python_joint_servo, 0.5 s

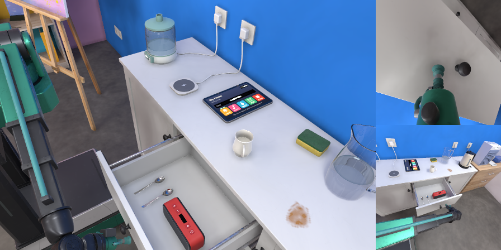R joints 93 69 118 118 53 -80 -159, 167 -668 691, 79 0 -61, -47 64 -60, 40. Torso joints 566. Camera 119 -1085 1535, 39 62 -69, 85 -53 0
arm.servo_j([1.624, 1.204, 0.118, 0.118, 0.931, -1.391, -2.767])
arm.gripper.move(0.040)
torso.move(0.566)

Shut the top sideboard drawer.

arm.servo_j([1.610, 1.204, 0.118, 0.118, 0.931, -1.379, -2.758])
